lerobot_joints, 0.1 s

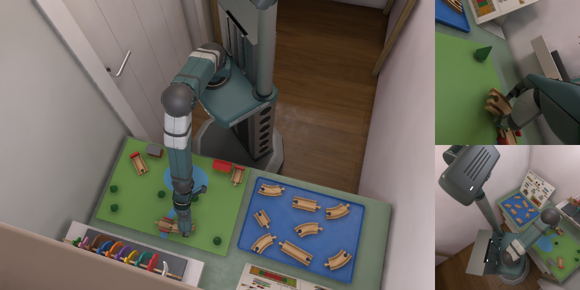R joints -45 50 110 -19 -26, 457 398 830, 25 -12 -96, 42 91 -1, 23, tips 15 21 124, 15 73 125, 6 45 63. Torso joints 682. Base. Camera 366 778 2308, -12 -38 -92, -86 51 -9
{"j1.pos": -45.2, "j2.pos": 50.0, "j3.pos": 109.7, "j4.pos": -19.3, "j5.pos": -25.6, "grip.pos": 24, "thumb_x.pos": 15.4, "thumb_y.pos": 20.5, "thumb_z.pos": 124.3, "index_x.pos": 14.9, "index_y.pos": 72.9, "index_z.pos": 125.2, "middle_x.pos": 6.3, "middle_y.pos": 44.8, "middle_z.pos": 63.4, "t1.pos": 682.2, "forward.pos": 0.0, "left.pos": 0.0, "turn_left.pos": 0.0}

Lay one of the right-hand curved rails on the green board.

{"j1.pos": -45.2, "j2.pos": 50.9, "j3.pos": 109.3, "j4.pos": -19.9, "j5.pos": -25.8, "grip.pos": 9, "thumb_x.pos": 16.3, "thumb_y.pos": 34.3, "thumb_z.pos": 121.5, "index_x.pos": 17.2, "index_y.pos": 59.3, "index_z.pos": 122.2, "middle_x.pos": 6.3, "middle_y.pos": 44.8, "middle_z.pos": 63.3, "t1.pos": 682.2, "forward.pos": 0.2, "left.pos": 0.0, "turn_left.pos": 0.0}
